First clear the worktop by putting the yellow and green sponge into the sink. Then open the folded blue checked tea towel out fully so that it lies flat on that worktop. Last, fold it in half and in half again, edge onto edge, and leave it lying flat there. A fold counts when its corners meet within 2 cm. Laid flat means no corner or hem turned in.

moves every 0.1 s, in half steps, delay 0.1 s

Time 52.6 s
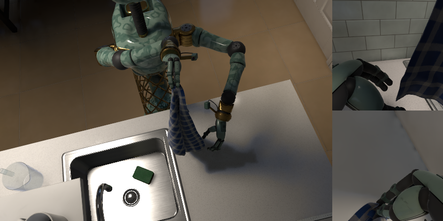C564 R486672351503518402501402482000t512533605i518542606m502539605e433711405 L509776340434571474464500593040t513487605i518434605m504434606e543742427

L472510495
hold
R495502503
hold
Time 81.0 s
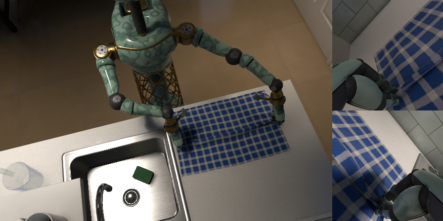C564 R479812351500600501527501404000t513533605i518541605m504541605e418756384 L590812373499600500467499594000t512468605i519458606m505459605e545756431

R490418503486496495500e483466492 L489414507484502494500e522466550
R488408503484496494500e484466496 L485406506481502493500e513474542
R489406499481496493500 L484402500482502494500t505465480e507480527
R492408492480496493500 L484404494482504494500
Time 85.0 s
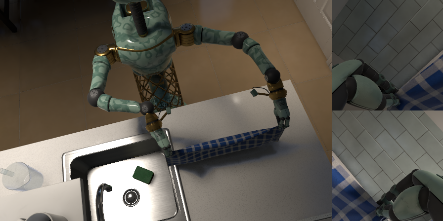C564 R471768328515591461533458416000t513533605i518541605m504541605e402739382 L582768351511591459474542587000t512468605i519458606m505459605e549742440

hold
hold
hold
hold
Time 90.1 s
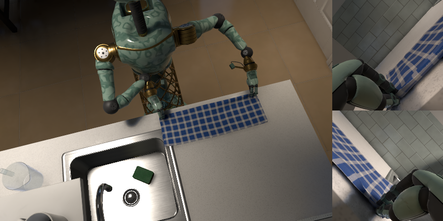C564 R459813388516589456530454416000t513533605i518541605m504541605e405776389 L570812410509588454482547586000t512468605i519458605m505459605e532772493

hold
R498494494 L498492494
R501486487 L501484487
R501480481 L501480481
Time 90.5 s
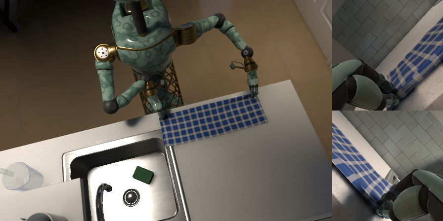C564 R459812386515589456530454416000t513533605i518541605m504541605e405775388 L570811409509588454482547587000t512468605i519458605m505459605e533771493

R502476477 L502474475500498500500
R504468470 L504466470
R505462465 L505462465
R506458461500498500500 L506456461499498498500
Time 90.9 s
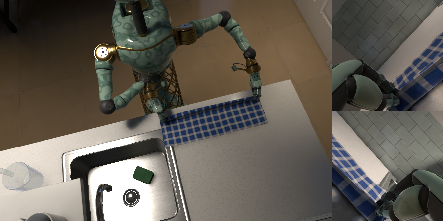C564 R461806380515589457530454416000t513533605i518541605m504541605e403770386 L572805403509588454482547587000t512468605i519458605m505459605e539765490

R506458459 L504454460502496499500
R502472475 L499470473500498500500
hold
R497498503
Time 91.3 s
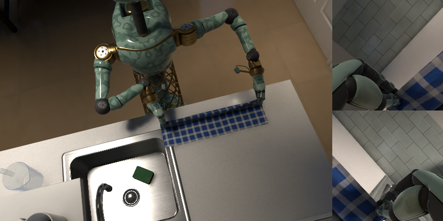C564 R462799373516589457530454416000t513533605i518541605m504541605e400763383 L573798396510589455480546587000t512468605i519458605m505459605e545755484

hold
hold
hold
L494498500
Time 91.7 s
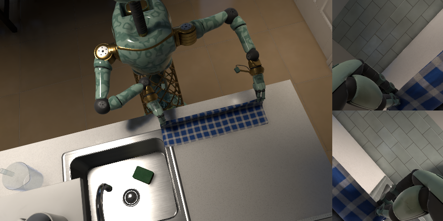C564 R462798373516589457530454417000t513533605i518541605m504541605e400763383 L573798396510589455480546586000t512468605i519458605m505459605e545755484

hold
hold
hold
R503478481504500501500e491488498 L499476482504498501500e519472476
R508454459509498504500 L503452458509494502500e526462456
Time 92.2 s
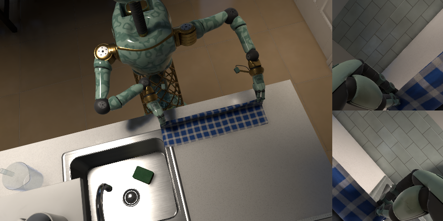C564 R462798373516589457530454417000t513533605i518541605m504541605e400763383 L573798396510589455480546586000t512468605i519458605m505459605e545755484

R507446448511498503500 L504446445511494503500
R506446447511500503500 L506444445511496503500
R507446448511500503500 L507444448513500503500
R509446454512500505500 L507446455513500503500
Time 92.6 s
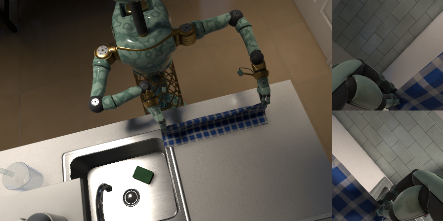C564 R464788363513593465532462413000t513533605i518541605m504541605e396754382 L575787385509592463477538589000t512468605i519458605m505459605e549749474

R507450463512500505500 L505450464511500503500
R503456474511500503500 L503456472511500501500
R501474487 L498472486
hold
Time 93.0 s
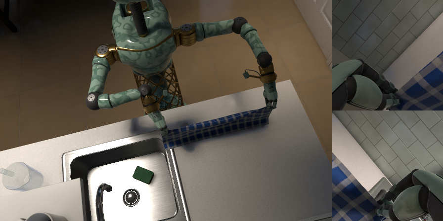C564 R466777354509596474533472410000t513533605i518541605m504541605e397745382 L577777376507596473476528593000t512468605i519458605m505459605e552747463

hold
hold
hold
R496500501
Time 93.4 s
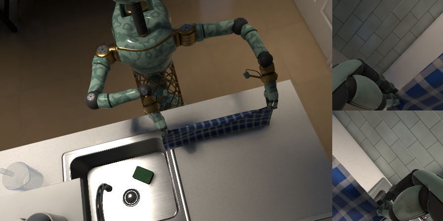C564 R466776353509596474533472410000t513533605i518541605m504541605e397745382 L577776376507596473476528593000t512468605i519458605m505459605e552747462

L496500501501500502500
hold
hold
hold
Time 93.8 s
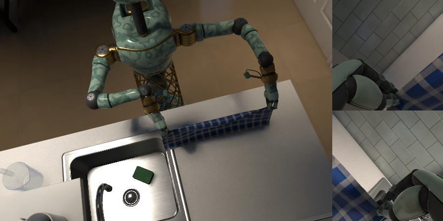C564 R466776353509596474533472410000t513533605i518541605m504541605e397745382 L577776376506596473476528593000t512468605i519458605m505459605e552747462

hold
R499476496502498499500 L497474497502500499500
R501450487504498501500e515480500 L501450487504500499500
R502442475507500502500 L503442472506500500500
R504444462507500502500 L504442462507500502500
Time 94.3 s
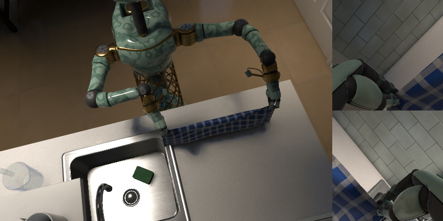C564 R467767350509597477534476409000t513533605i518541605m504541605e399740382 L578767372506597476476525594000t512468605i519458605m505459605e552744455

R506456453505500503500 L505454455507500502500
R507472455504500501500 L504470453
R505486465 L503484464502500499500
R501494479 L501494479
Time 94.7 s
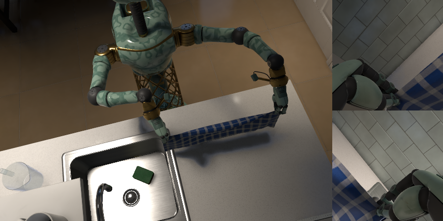C564 R469761341507598481534480408000t513533605i518541605m504541605e402737382 L579761363505598480476521595000t512468605i519458605m505459605e550739443

R498498492
hold
L495498505
hold
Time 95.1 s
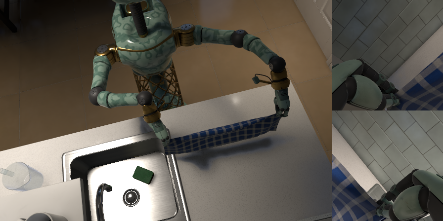C564 R469761338508598481534479408000t513533605i518541605m504541605e404736382 L580760361505598480476521595000t512468605i519458605m505459605e548738439

hold
hold
L495500503
L493500506
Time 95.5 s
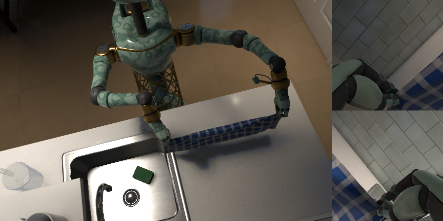C564 R469761338508598481534479408000t513533605i518541605m504541605e404736382 L580760361505598480476521595000t512468605i519458605m505459605e548738439

R495498505
hold
hold
hold
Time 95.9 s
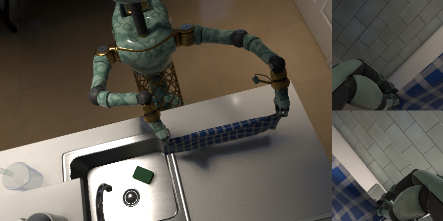C564 R469760339508598481534479408000t513533605i518541605m504541605e404736382 L580760361505598480476521595000t512468605i519458605m505459605e548738439

hold
hold
hold
hold
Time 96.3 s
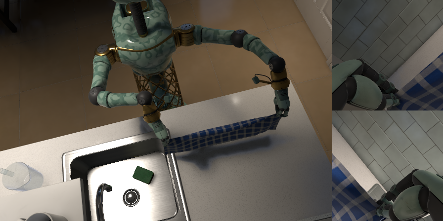C564 R469761338508598481534479408000t513533605i518541605m504541605e404736382 L580761361505598480476521595000t512468605i519458605m505459605e548738439

hold
hold
hold
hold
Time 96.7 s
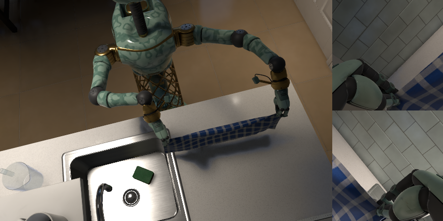C564 R469760339508598481534479408000t513533605i518541605m504541605e404736382 L580760361505598480476521595000t512468605i519458605m505459605e548738439

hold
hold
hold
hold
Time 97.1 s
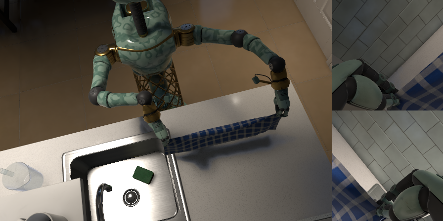C564 R469761338508598481534479408000t513533605i518541605m504541605e404736382 L580760361505598480476521595000t512468605i519458605m505459605e548738439

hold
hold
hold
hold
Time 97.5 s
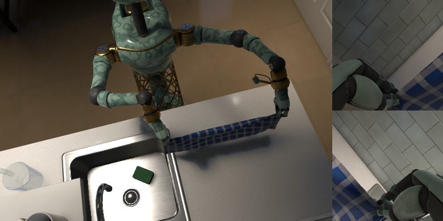C564 R469760338508598481534479408000t513533605i518541605m504541605e404736382 L580760361505598480476521595000t512468605i519458605m505459605e548738439

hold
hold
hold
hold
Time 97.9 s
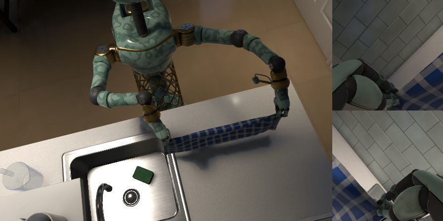C564 R469760338508598481534479408000t513533605i518541605m504541605e404736382 L580760361505598480476521595000t512468605i519458605m505459605e548738439

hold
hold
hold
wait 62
R489500536502502501500 L487498539502500499500
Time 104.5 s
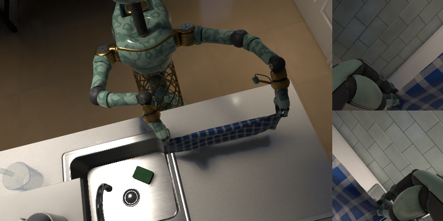C564 R469760338508598481534479408000t513533605i518541605m504541605e404736382 L580760361505598480476521595000t512468605i519458605m505459605e548738439

R482500573505504503500e490498501 L480498574504500501500
R479498601509506504500e490498501 L476498604509502504500
R476500618516508504500 L474500619516502504500
R475502623520508505500e500472506 L472504621520502505500
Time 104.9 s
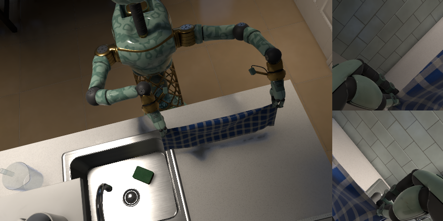C564 R466761351506599484532483407000t513533605i518541605m504541605e401735382 L577760374504598483476517596000t512468605i519458605m505459605e551740453

R474506621520506505500e500450515 L472508619520504505500
R475514616520506505500e502434524 L473512615520504505500
R474520612522508506500e509440525 L474518612522504505500
R474528604522508506500e519464518 L476528606522504505500
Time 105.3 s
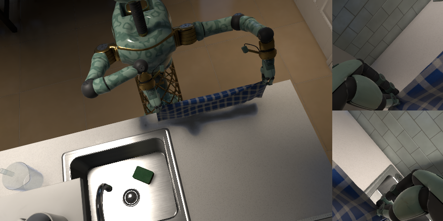C564 R461762378502600497528496404000t513533605i518541605m504541605e400725386 L572762401501600496477504597000t512468605i519458605m505459605e551747469

R478540595520508507500e524474514 L478538595520502507500e479524553
R483556575520508507500e528492503 L482554573520502507500
R487568551520506505500 L487566551520502505500
R491578529513504503500 L491576529513502503500
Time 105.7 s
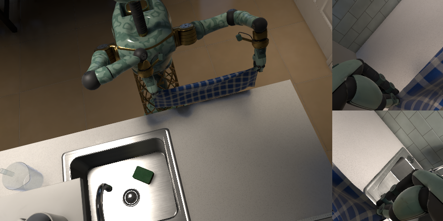C564 R457771399498599511522511403000t512533605i518541605m504541605e404719389 L567771422497599511479489597000t512468605i519458605m505459605e546754481

R494576516 L493576514
R496548509 L496548507
hold
hold
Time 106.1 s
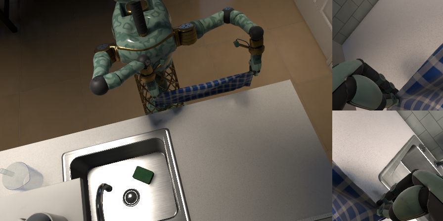C564 R456785403497599517520517403000t512533605i518541605m504541605e409725386 L566786426496599517480483597000t512468605i519458606m505459605e543757487

hold
L497498503
hold
R498500501
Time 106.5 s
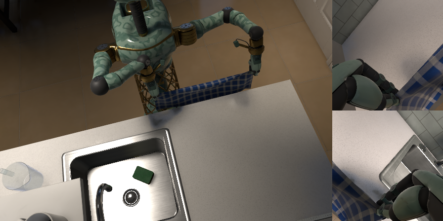C564 R456785403497599517520517403000t512533605i518541605m504541605e409725386 L566786426496599517480483597000t512468605i519458606m505459605e543757487

R498500501
R498500501
hold
hold
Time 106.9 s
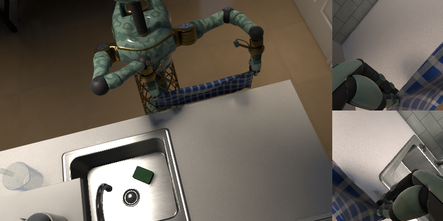C564 R456785403497599517520517403000t512533605i518541605m504541605e409725386 L566786426496599517480483597000t512468605i519458606m505459605e543757487

hold
hold
hold
hold
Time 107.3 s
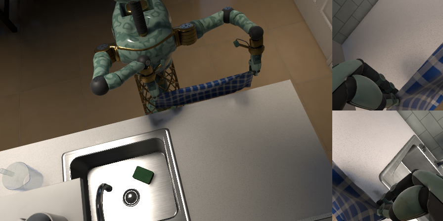C564 R456785403497599517520517403000t512533605i518541605m504541605e409725386 L566786426496599517480483597000t512468605i519458606m505459605e543757487

hold
hold
hold
hold
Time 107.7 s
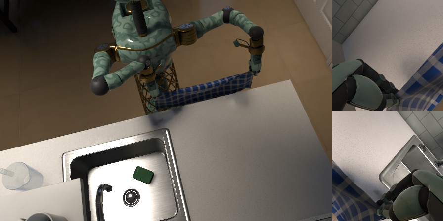C564 R456785403497599517520517403000t512533605i518541605m504541605e409725386 L566786426496599517480483597000t512468605i519458606m505459605e543757487

hold
hold
R498528492 L500526492
R501552479 L501552479
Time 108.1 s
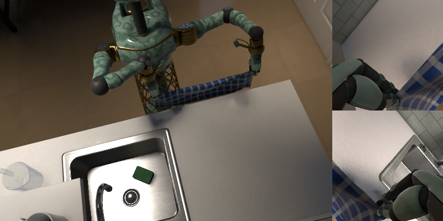C564 R456786403497599517520517403000t512533605i518541605m504541605e409727385 L566786426496599517480483597000t512468605i519458606m505459605e543757487

R508550459 L506550459
R511540439 L510540437
R511538425 L513540424498498499500
R513540418500498500500e485536490 L512542420
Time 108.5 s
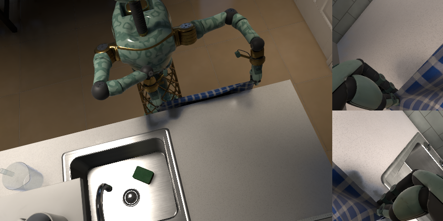C564 R458796394496598517520518404000t512533605i518541605m504541605e408732383 L568796417496598517480482596000t512468605i519458606m505459605e546755482

R512542420500496500500 L512542422496496499500
R513540424 L513542424496494499500
R513532424498496499500 L512534427495494497500
R512524427 L512526427495496497500
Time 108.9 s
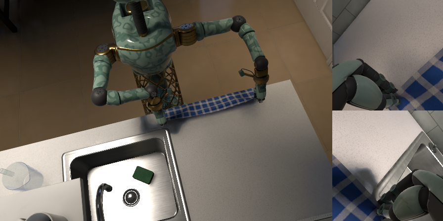C564 R462805376495598518521519404000t512533605i518541605m504541605e405739382 L572806399496599516478484596000t512468605i519458606m505459605e551749466

R513518430498498499500 L512518429496496499500
R513514432499496498500 L511514433496494499500
R509510442 L507510442496494499500
R507506455498498499500 L502504454495496497500
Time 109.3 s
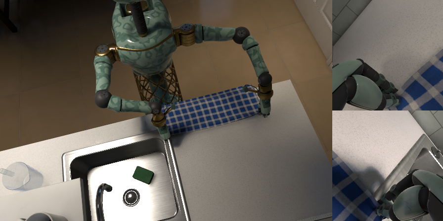C564 R465810360495598518524518405000t512533605i518541605m504541605e408743381 L576811383496599513474486596000t512468605i519458606m505459605e551746447

R504502470498498499500 L500500469495496497500
R504500482499496498500 L498500484496496499500
R500498492 L497498495
L494498502
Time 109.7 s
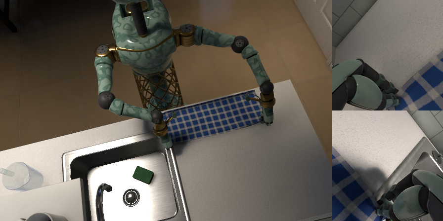C564 R466811351495598517526518405000t512533605i518541605m504541605e410745382 L577813374497599510471489595000t512468605i519458606m505459605e549748439

R497500503
hold
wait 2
L495496505
R497500505
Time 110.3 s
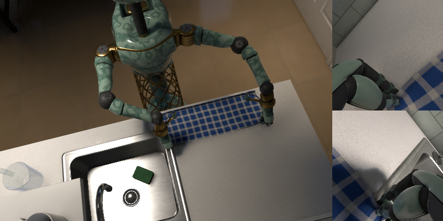C564 R467811351495598517527518405000t512533605i518541605m504541605e410745382 L577813374496599510471489595000t512468605i519458606m505459605e549748438

L495496503
hold
hold
R498498499i497478488m500489494 L494496502t505466481m500509494
R497496497t503523488i498487493m500495496 L495494497t503475488i497515492m499503496
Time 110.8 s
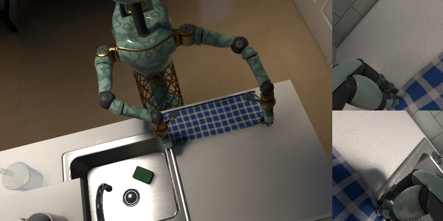C564 R467811351495598517527518405000t512533605i518541605m504541605e410745382 L577812374496599510471489595000t512467605i519458606m505459605e549748438

R498496494t501504497i500506500m499507499 L497494495t501495497i499496500m500492500
R498496494t500489500i499512500m499516501 L497494495t501510500i500487500m500485501
R497492497t500486501i499516500m500516501 L496492499t501514500i499484500m501484501
R496486501t500492501i499507500m500505501 L494486502t501507501i499494500m501496501
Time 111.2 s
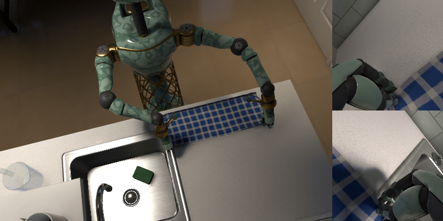C564 R467811349495598517526518405001t512533603i518546605m503548605e411745382 L578812372496599510471489595001t512467604i518454606m503452605e548748436

R497476503t500492500i500508500m500506500 L493472504t500507500i499493500m501495500
R496466507 L492462510t500505500i500496500m500496500
R491466527e494486500 L491460527
R488472549498500501500e484486500 L488464547
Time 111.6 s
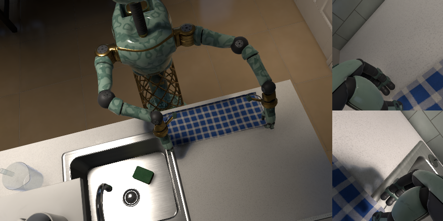C564 R467806349495598517527518405024t513521604i518558605m503558606e410742382 L578807372497599510471489595023t513478604i518443606m504443605e549745438

R484480564491500498500 L484472564493502498500
R480488574484502496500 L481482575489504497500
R478496580478502495500 L479492584482506496500
R476502583474502495500 L479500586478508495500
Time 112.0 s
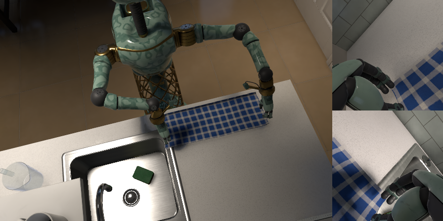C564 R464801362497599510526511404028t512519604i518559605m503560606e405737382 L575801384498600505472495596027t513481604i518441606m504440605e552745456

R477504585473502493500e514506498 L479504586478510494500
R476506583473500493500e533518500 L479504584478510494500e461550593
R479514570480500495500 L482510571484506496500e461536570
R486520556489502497500 L486518557491504498500e466524550
